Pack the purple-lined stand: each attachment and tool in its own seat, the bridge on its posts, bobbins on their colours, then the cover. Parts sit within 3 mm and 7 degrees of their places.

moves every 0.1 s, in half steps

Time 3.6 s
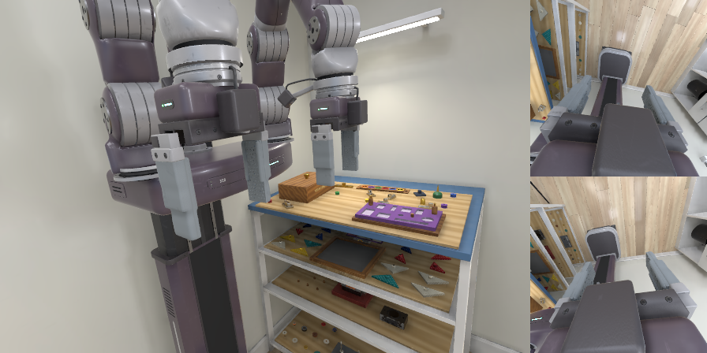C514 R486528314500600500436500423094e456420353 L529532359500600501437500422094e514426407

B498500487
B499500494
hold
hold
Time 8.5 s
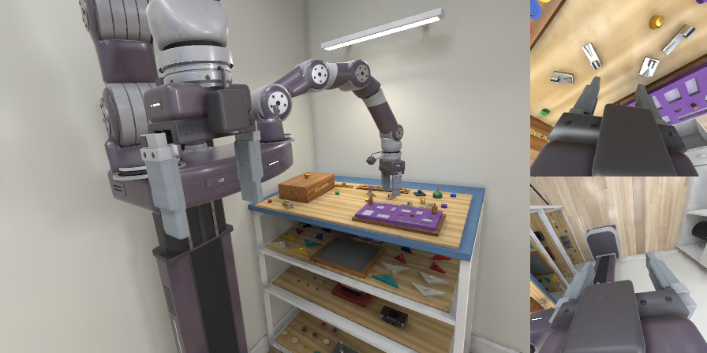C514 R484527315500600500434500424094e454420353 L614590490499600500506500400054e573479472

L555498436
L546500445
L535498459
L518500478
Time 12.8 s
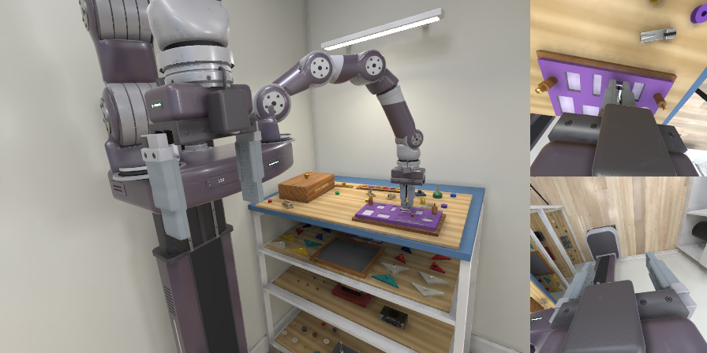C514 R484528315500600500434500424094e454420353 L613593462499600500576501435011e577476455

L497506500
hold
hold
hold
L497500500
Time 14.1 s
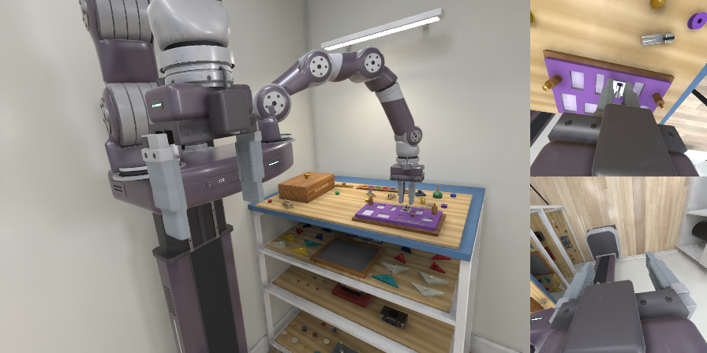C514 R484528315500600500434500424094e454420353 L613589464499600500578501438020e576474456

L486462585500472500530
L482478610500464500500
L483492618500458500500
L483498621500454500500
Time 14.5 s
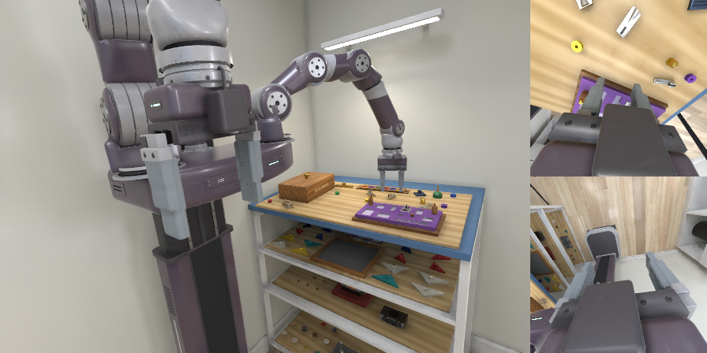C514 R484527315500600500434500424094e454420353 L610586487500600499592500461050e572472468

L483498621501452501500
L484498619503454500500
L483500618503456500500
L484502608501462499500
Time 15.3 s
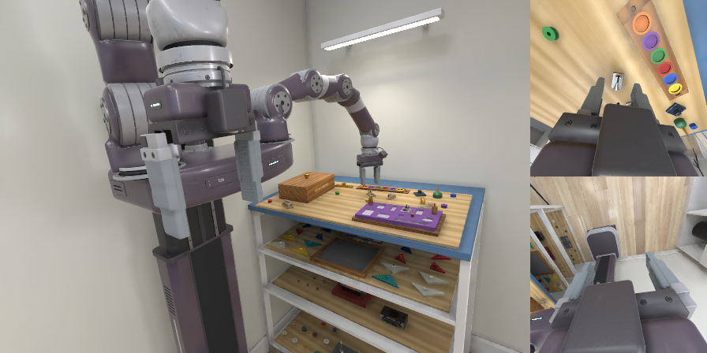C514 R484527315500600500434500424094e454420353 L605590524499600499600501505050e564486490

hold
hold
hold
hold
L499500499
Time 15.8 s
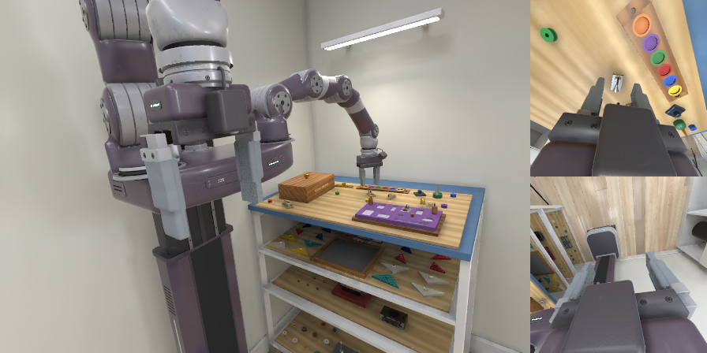C514 R484528315500600500434500424094e454420353 L605590524500600500600500506050e564487491

L499502499500500500478
L497518497500498500500
L494534497500496500500
L496540499500496500500
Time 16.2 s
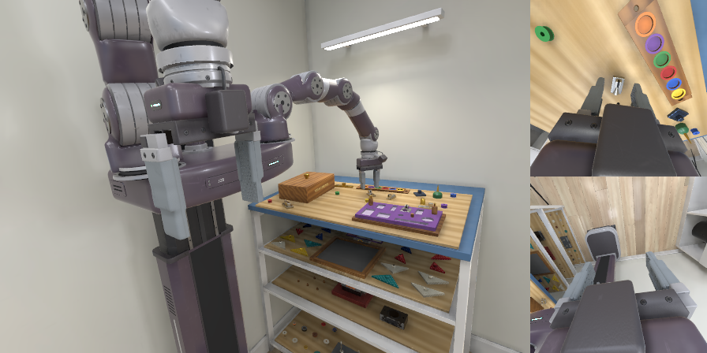C514 R484528315500600500434500424094e454420353 L605594523500600499600501507050e564490491

L497534500
L500518500
hold
L499498499
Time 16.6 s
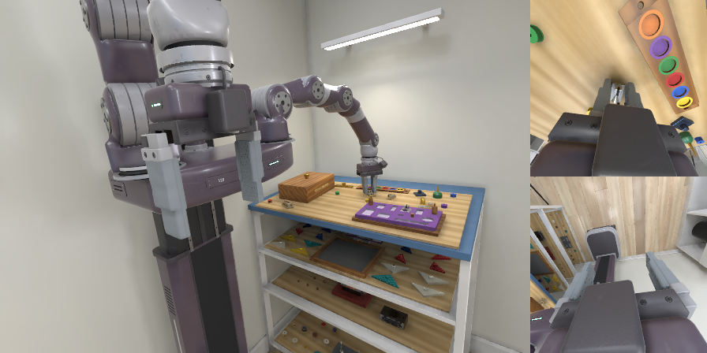C514 R484527315500600500434500424094e454420353 L605599524499600499600501508028e565495491

L499498499500500500479
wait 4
L497498500500500500504
hold
hold
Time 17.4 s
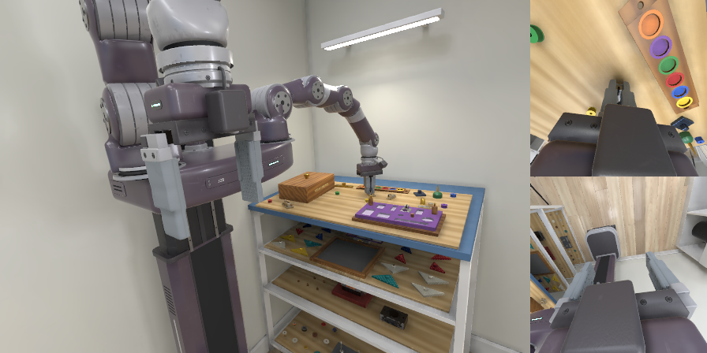C514 R484528315500600500434500424094e454420353 L605599524499600499600501508011e565495491

hold
hold
L497472492501506499500
L495444482500514500500
L491424451500528500500
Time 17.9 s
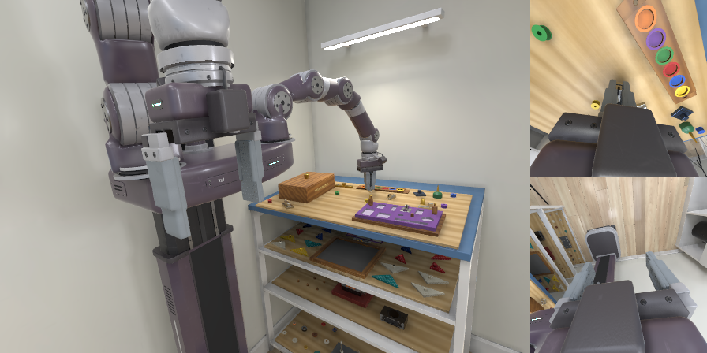C514 R484527315500600500434500424094e454420353 L604592521500600500600500501011e565489490

L485422417499540501500
L479434390499552501500
L479452376499558501500
Re500502500 L477476369499558501500e513438433
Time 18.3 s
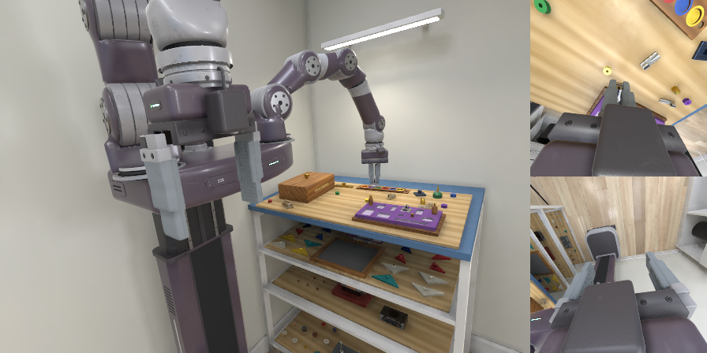C514 R484528315500600500434500424094e454420353 L601581499500600501594500465011e565468479

L477494369497556503500
L481520386497548503500
L484540411497538500500
L488550445499524499500
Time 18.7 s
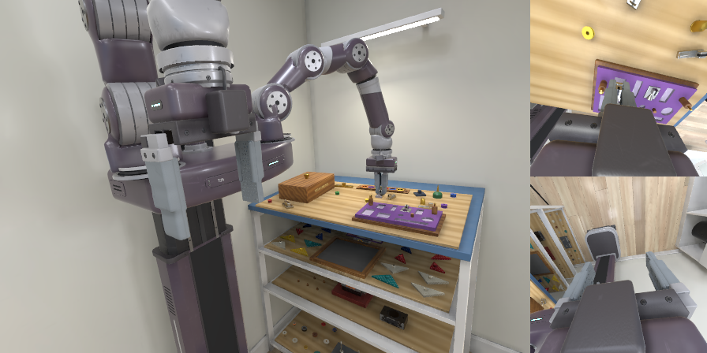C514 R484528315500600500435500424094e454420353 L598586477499600500578501437011e569465467

L494544478499510499500
L496528496
L497510500
hold
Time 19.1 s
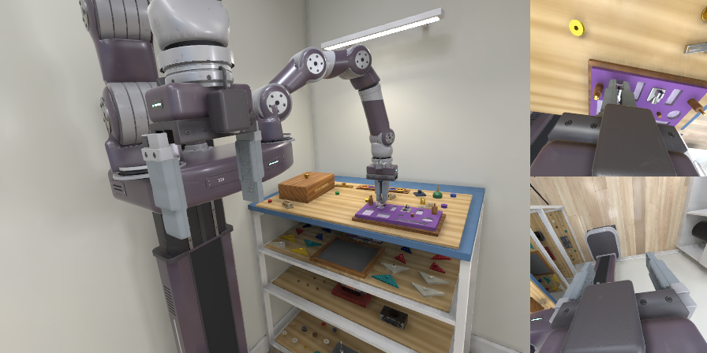C514 R484527315500600500434500424094e454420353 L598591476499600499577500436011e571470466

hold
hold
L499502499
L497506500
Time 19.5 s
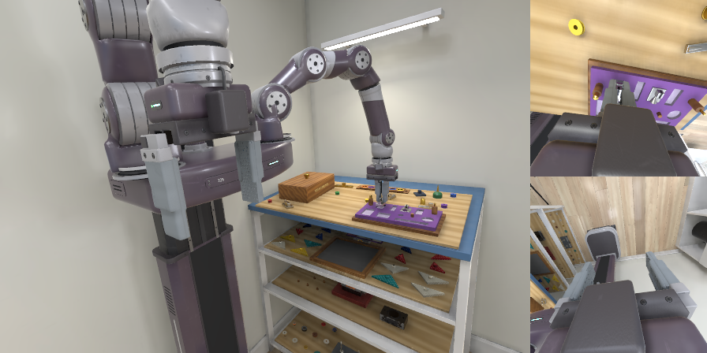C514 R484528315500600500434500424094e454420353 L598592476499600499577500436011e571470466

L497506500
L497504500
L499504499
L499506499
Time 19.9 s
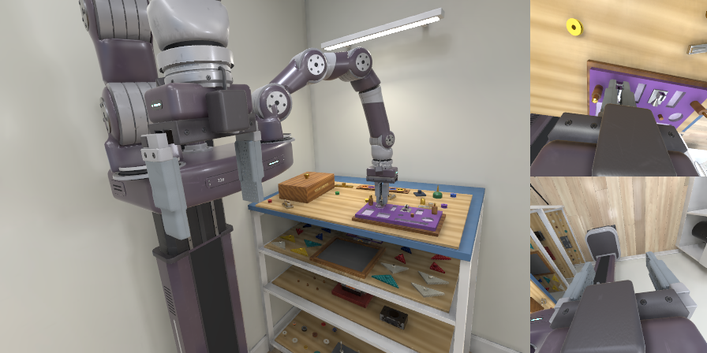C514 R484528315500600500434500424094e454420353 L598593476499600499577500436011e572471466

hold
hold
hold
L496500499
L496504499500502500510
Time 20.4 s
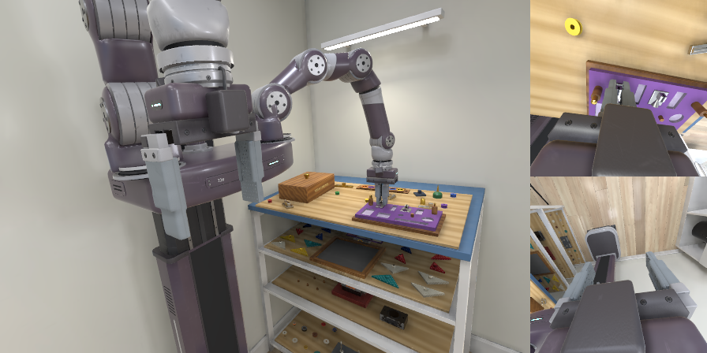C514 R484528315500600500434500424094e454420353 L598594476499600499576500436011e572472466

L497504500500502500509
L497500500500500500500
hold
L499492499
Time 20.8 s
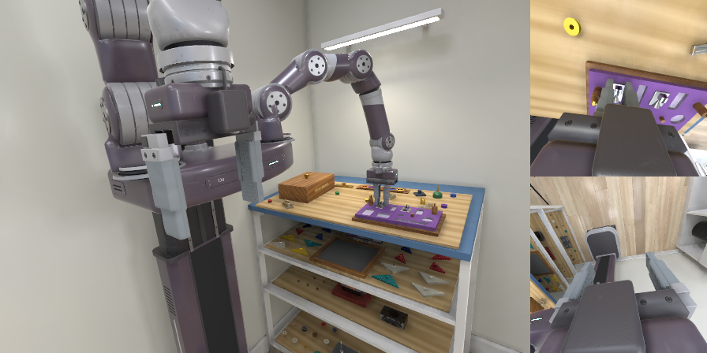C514 R484528315500600500434500424094e454420353 L598595476499600499576500435020e572473466

L499472499
L494448500
L479426508500494500500
L457420517497488500530
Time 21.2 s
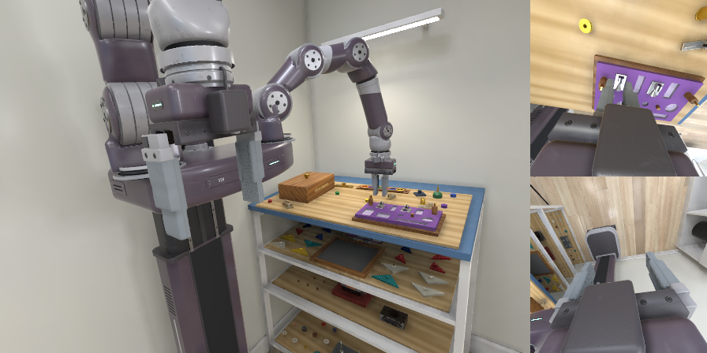C514 R484528315500600500434500424094e454420353 L596586476499600499577500436020e569464466

L426442532494478500500
L398472544494470500500
L384492550494464500500
L381498551492462500500
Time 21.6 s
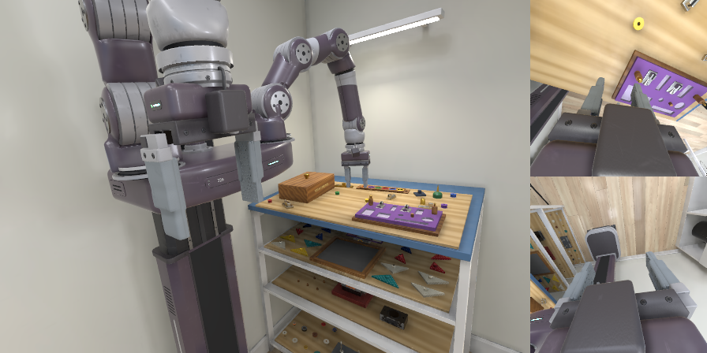C514 R484528315500600500434500424094e454420353 L578578484501600496588497453050e558454474

L381498551492460500500
L381498551493456502500
L381500548492456503500
L381500548492456503500
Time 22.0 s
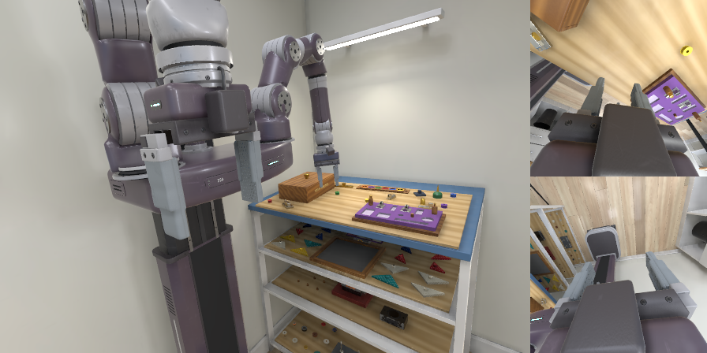C514 R484527315500600500434500424094e454420353 L551578496503599488599495485050e541452487

L381500548490456505500
L384500548490458505500
L384508548492460506500
L387516548493464507500
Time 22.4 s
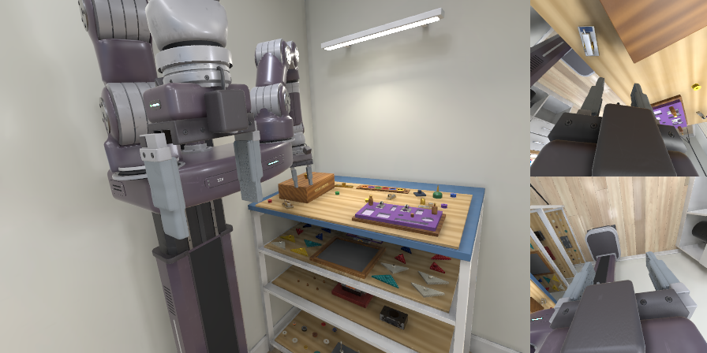C514 R484527315500600500434500424094e454420353 L527578506506598483599497515050e522453499

L399528540495470506500
L418538532496476504500
L445546520496482504500
L473542511499488504500
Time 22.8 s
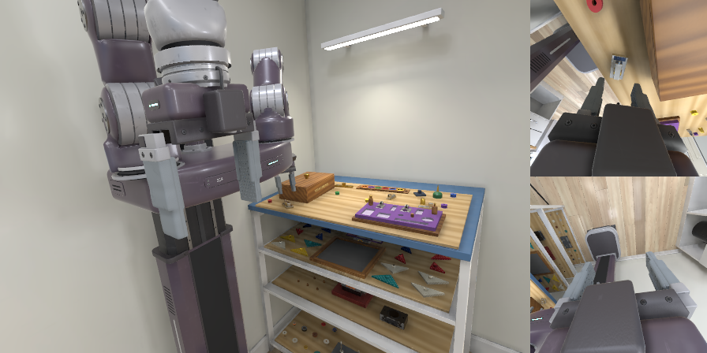C514 R483527315500600500434500424094e454420353 L513587512507598480595500530050e509461507

L492528503
hold
L499502499
hold
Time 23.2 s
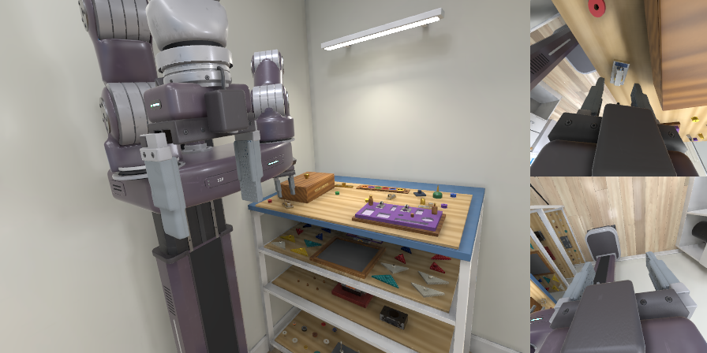C514 R484527315500600500434500424094e454420353 L512589512506598480595500531050e508464509

L499498499500500500500
hold
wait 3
L501500499
hold
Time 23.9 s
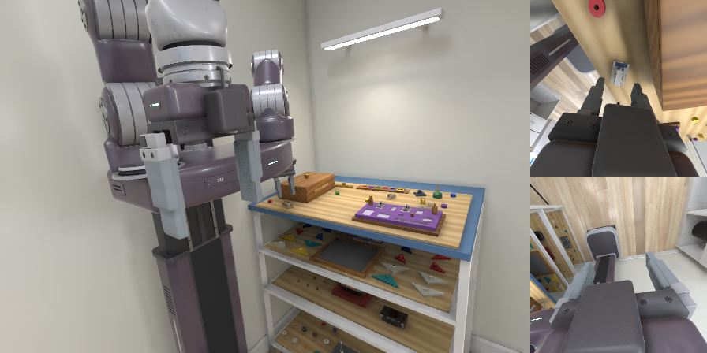C514 R484527315500600500434500424094e454420353 L512589512506598480595501531050e508464509

hold
hold
L501518496500502500480
L500536494
L500542494500502500500
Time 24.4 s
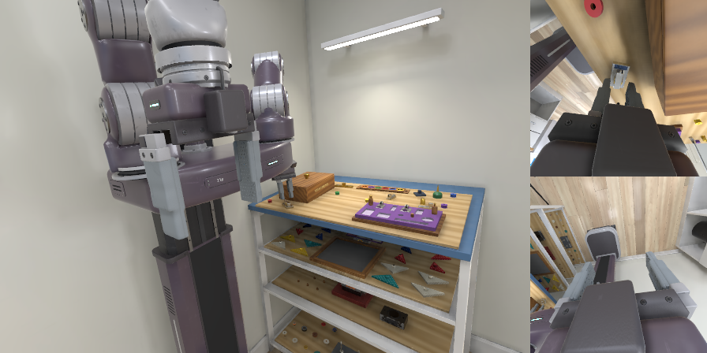C514 R484527315500600500434500424094e454420353 L513593512506598480595501531030e509468510

L500534497
L500518497
L500506497500500500500
hold
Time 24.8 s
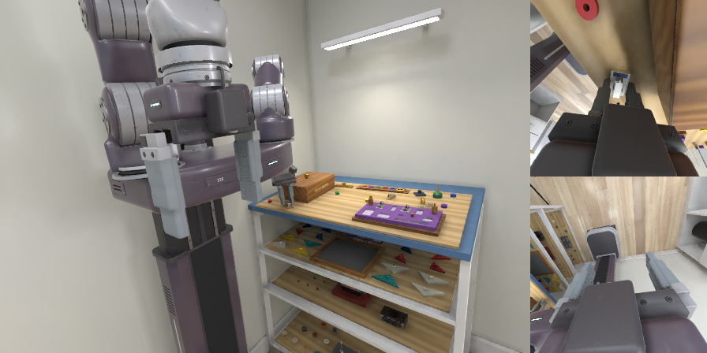C514 R484527315500600500434500424094e454420353 L513598512506598480595501530030e509473512

L499498499500500500478
hold
hold
hold
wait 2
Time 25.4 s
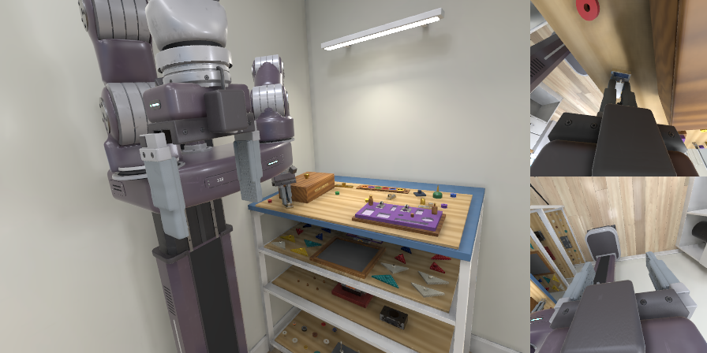C514 R484527315500600500434500424094e454420353 L512598512506598480595501530013e509473512

L501470499500500500504
L506444497501508499500
L525438491505538491500
L548450481511570485500
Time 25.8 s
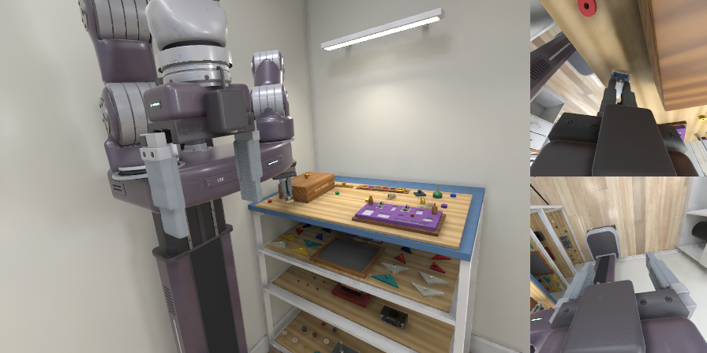C514 R484527315500600500434500424094e454420353 L515589511506598481598498519013e510464508

L563468474512586484500
L568486471512592484500
L568496471512594484500
L566500471514594483500
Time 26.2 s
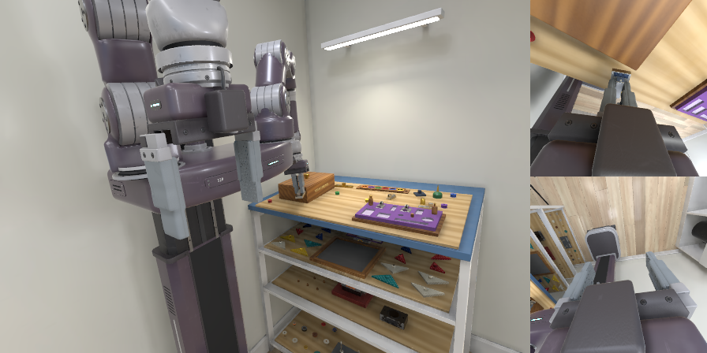C514 R484527315500600500434500424094e454420353 L528586506506599486589489456013e521460500

L563498468515594484500
L558498467515592487500
L558498464515594490500
L557500466517594491500
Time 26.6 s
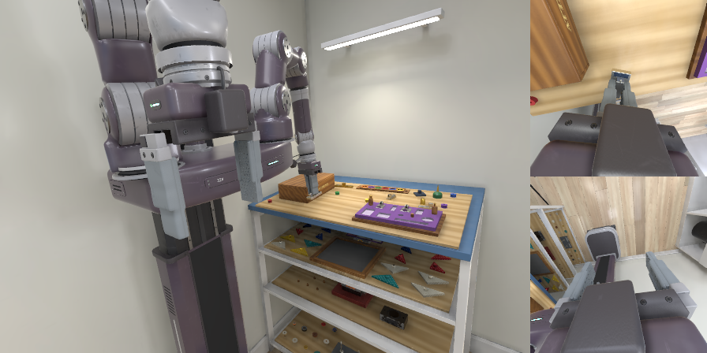C514 R484527315500600500434500424094e454420353 L541586500508599492540490409013e528461488

L555498464517594491500
L554498463515596492500
L553498462515596495500
L551498460517596497500
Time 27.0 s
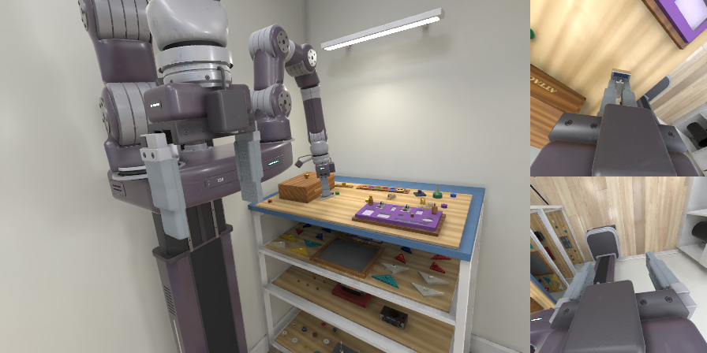C514 R484527315500600500434500424094e454420353 L552586492509600498473501404013e533462477

L551498460517596497500
L548498457517594499500
L547498456518594501500
Re500502500 L544498456517592502500e554490477
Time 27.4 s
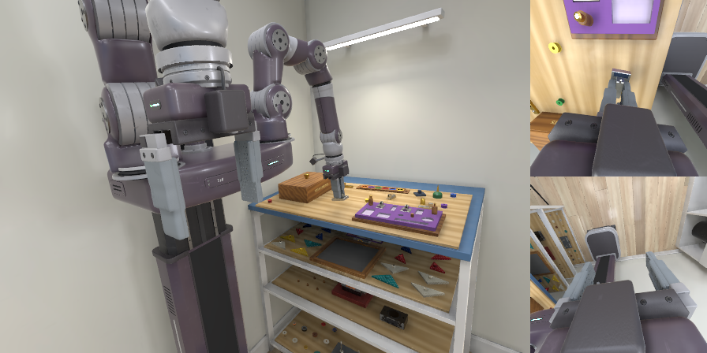C514 R484527315500600500434500424094e454420353 L562586484510599505418511444013e540462468

Re500504500 L540498461514580502500e575486493
L534498464514568502500
L533498465513564504500
L535498459514574505500
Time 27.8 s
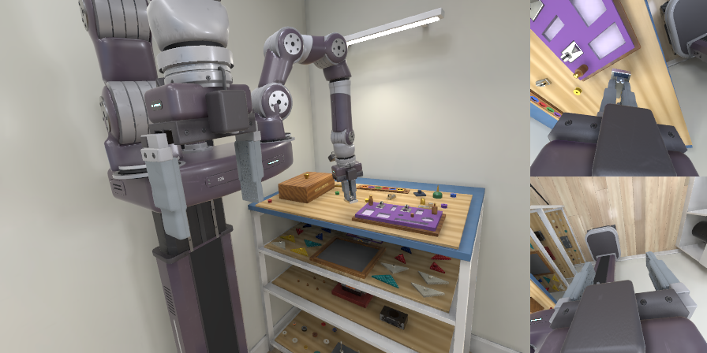C514 R484528315500600500434500424094e454420354 L570586476511599510401511495013e555459466

L541498451516584507500
L541502448517582508500
L535508454514572508500
L523516467511554505500
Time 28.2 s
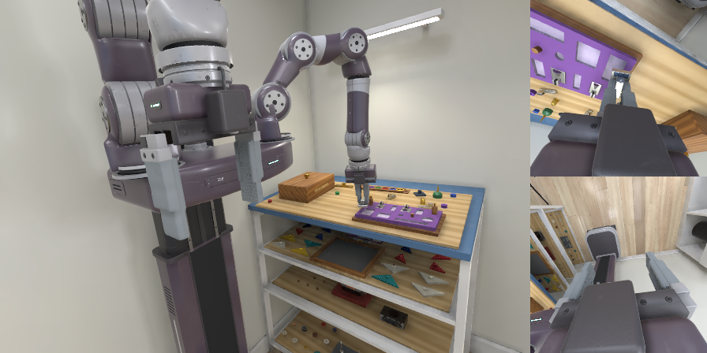C514 R484528315500600500434500424094e454420354 L578587466512598515414503551013e566460456

L512522481507536504500
L504516493503520500500
L499506499
L497500500500500500500
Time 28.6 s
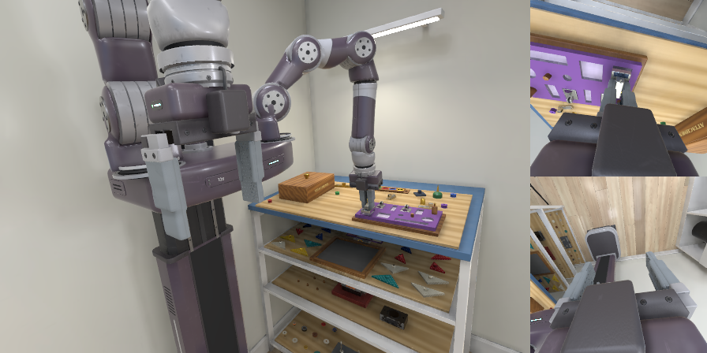C514 R484528315500600500434500424094e454420354 L580590463513598516424500565013e569464453

hold
L499498499500500500500
hold
hold
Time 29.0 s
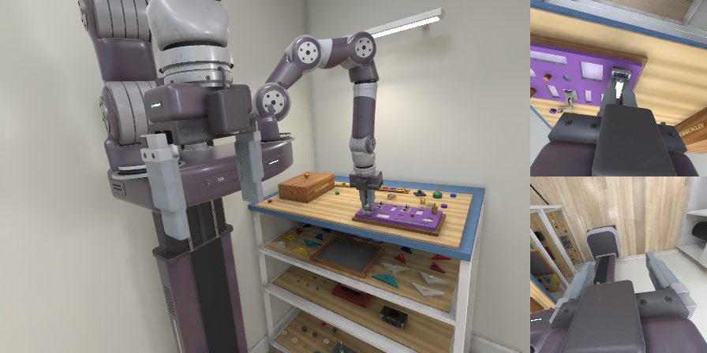C514 R484528315500600500434500424094e454420354 L580591463513598516424499565013e569464453

hold
hold
L496496502
L494496503
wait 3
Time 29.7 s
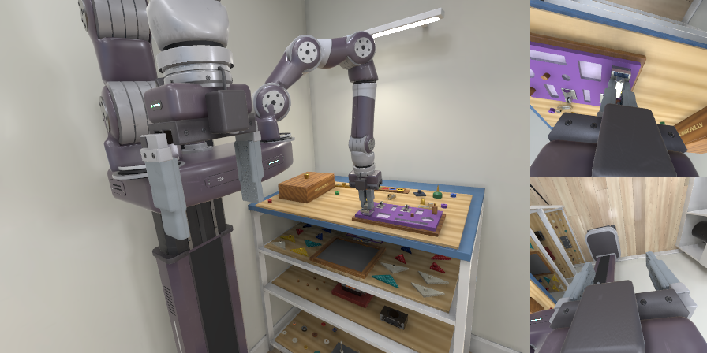C514 R484528315500600500434500424094e454420354 L580590464513598516424499565013e569464453

L497502500
L499506501500500497500
L499506501
L497504500
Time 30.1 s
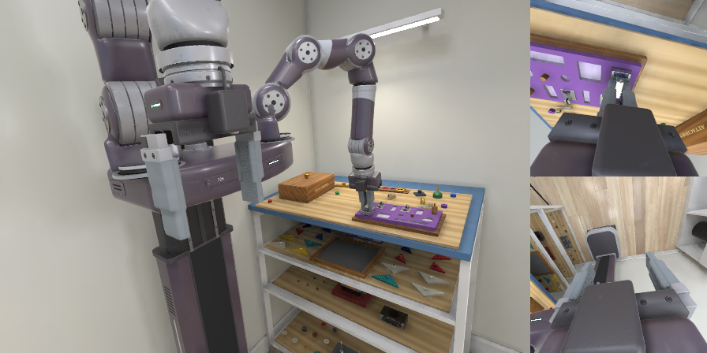C514 R484528315500600500434500424094e454420354 L580592464514598516424500565013e569465454

L497504500
L499506499
hold
hold
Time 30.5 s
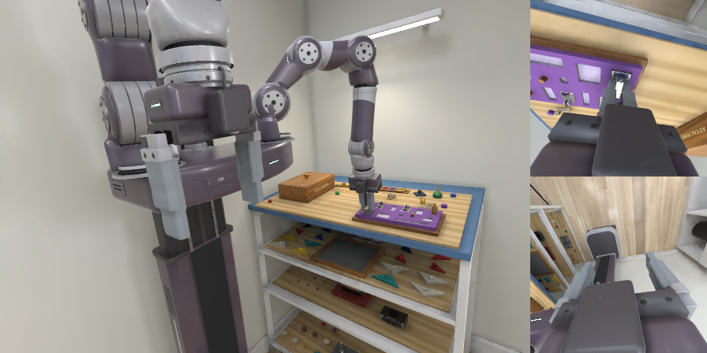C514 R484528315500600500434500424094e454420354 L580593464514598516424500565013e569467454

hold
L497502500
L497504500500500500510
L497502500500500500509
hold
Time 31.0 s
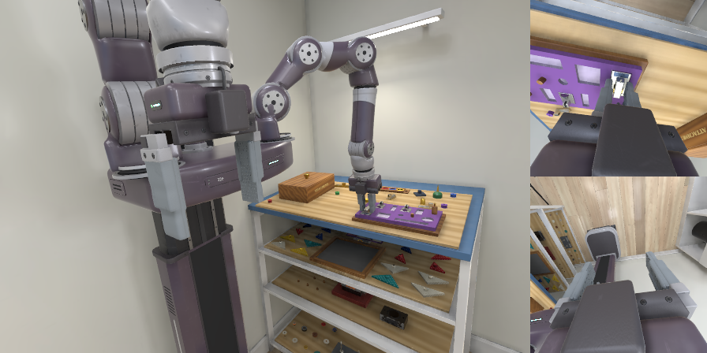C514 R484528315500600500434500424094e454420354 L580594464514598516424500565022e570467454

hold
L497496500
L500476500497494497500
L504456496494484495500
L521444484484462491500
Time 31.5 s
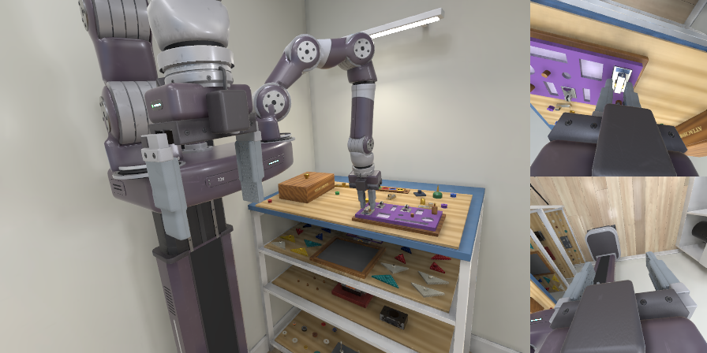C514 R484528315500600500434500424094e454420354 L581589463515598515421503561022e568463454

L537446472476440488528
L551454466471428490500
L555466464472424495500
L557476463473422502500
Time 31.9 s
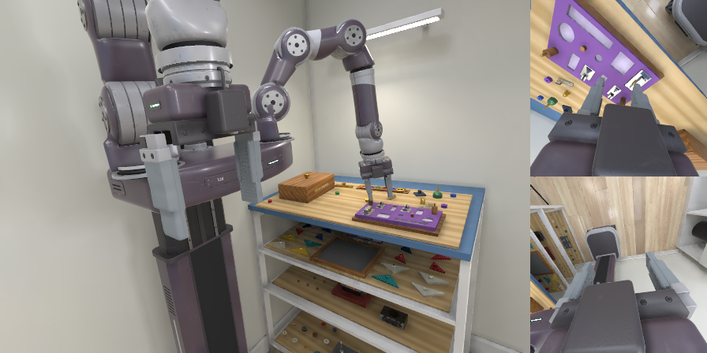C514 R484528315500600500434500424094e454420354 L590580457517598505402516515050e562456451

L557484463476422505500
L546490469483436506500
L535494478489450506500
L529494483493458507500
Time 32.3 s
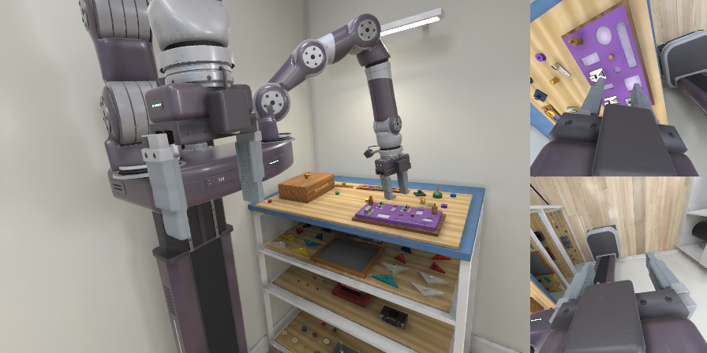C514 R484528315500600500434500424094e454420354 L600579451512599499406511467050e571455449

L529492483495454509500
L537494475495440511500
L550496467498426517500
L555498464503424520500
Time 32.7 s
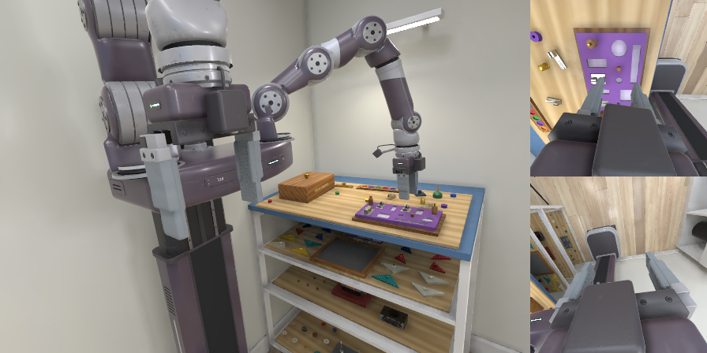C514 R484528315500600500434500424094e454420354 L608578446503600499427501431050e574458445

L553498467508432518500
L542504473509448514500
L528510482507466510500
L514508491504482504500
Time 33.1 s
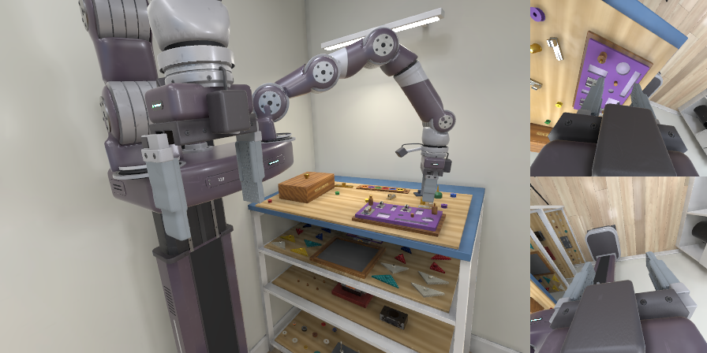C514 R484528315500600500434500424094e454420354 L617579440491599504458500409050e578468439

hold
hold
hold
L497498500 B500501500
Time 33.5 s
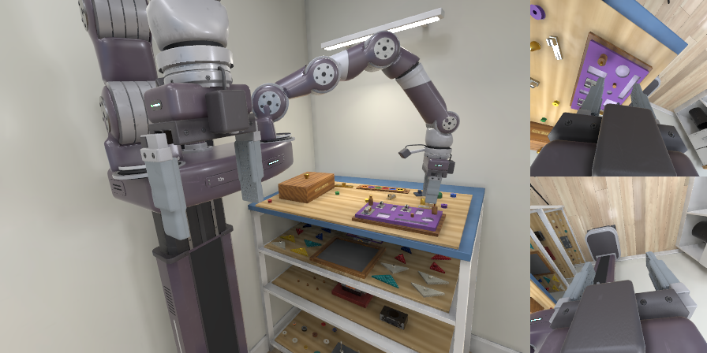C514 R484528315500600500434500424094e454420354 L618580440490599504461500408050e579469439

B499508499
B498521499
B496536499
B495548499
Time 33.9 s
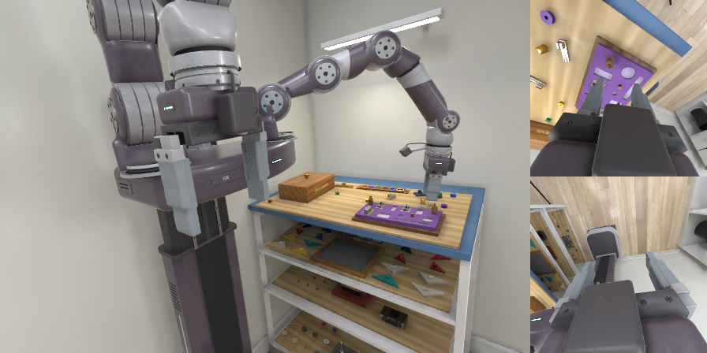C514 R487528319501600501434501425094e458420360 L622579445491599505461501408050e583469445

B495554498
B495555498
B495549498
B496540499
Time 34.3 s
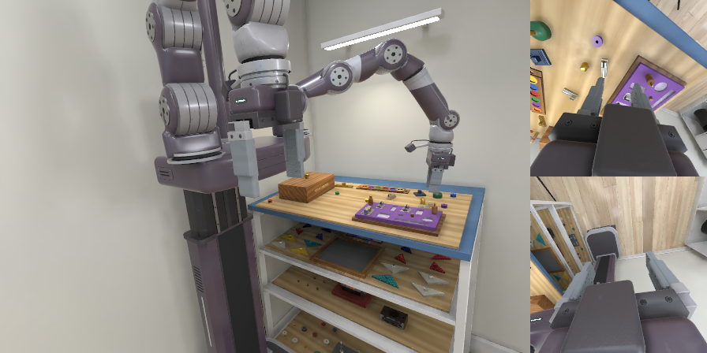C514 R500527338500600500434500425094e471420378 L635581462490599504460500408050e596469463

B498525499
B499510500
hold
hold
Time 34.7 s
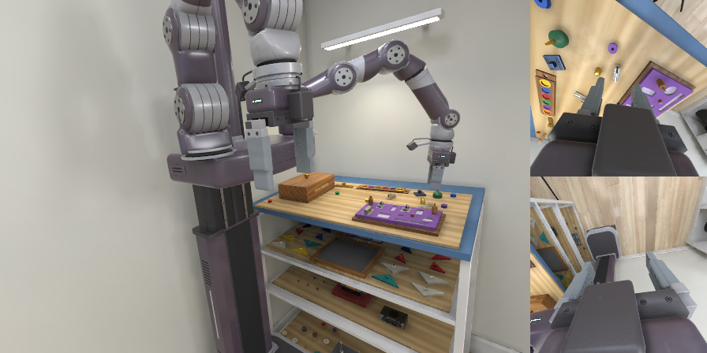C514 R504528345500600500434500425094e475420383 L639580469490599504460500408050e600468467

hold
hold
hold
hold
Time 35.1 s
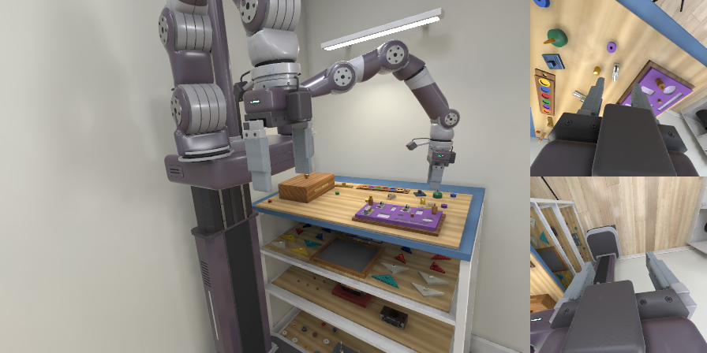C514 R504528345500600500434500425094e475420384 L639580469490599504460500408050e600469468

hold
hold
L497516503500498500500
L497538509
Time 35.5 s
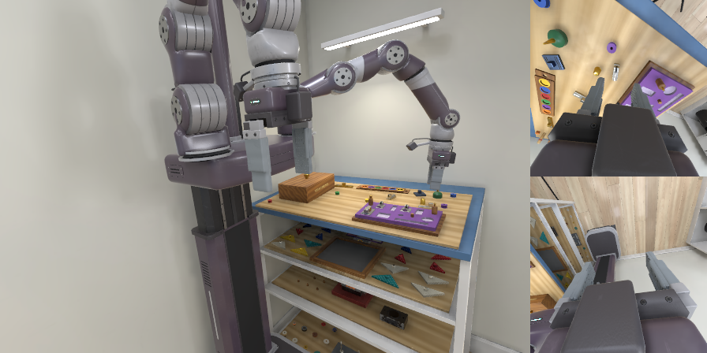C514 R504528344500600500434500425094e475420384 L639581469490599504461500408050e600470468

L497548509500498500500
L499542504501498499500
L499524501
L497508500
